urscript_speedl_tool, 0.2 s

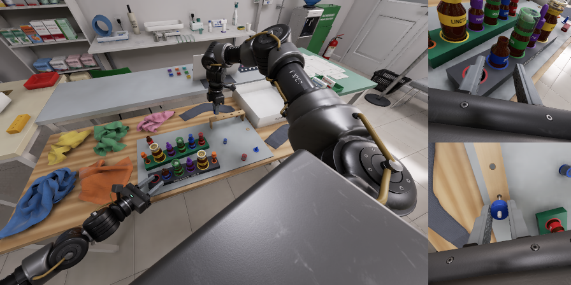R 10 506 637, 0 100 0, 35 0 -94, 24. L -243 568 251, 50 31 81, 85 0 -53, 43. Base. Head -36 51. Camera 637, 0 78 63, 100 0 0

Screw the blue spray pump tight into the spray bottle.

speedl(in_tool([-0.034, 0.024, -0.166, 0.01, 0.00, -0.35]), a=5) # right
rq_move(224) # right
speedl(in_tool([0.000, -0.002, 0.103, 0.00, 0.00, 0.00]), a=5) # left
rq_move(156) # left
set_base([0.000, 0.000, 0.00])
set_head([0.00, 0.00])
